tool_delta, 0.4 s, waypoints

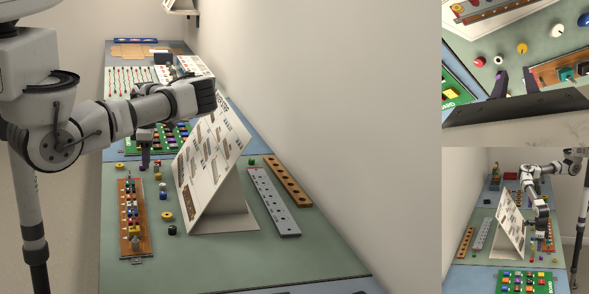R -208 620 1337, 0 100 0, 6 0 -100, 32. Base. Camera 670, 2 39 92, 100 -4 0

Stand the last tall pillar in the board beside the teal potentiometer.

R526475506500500500500 B500500500
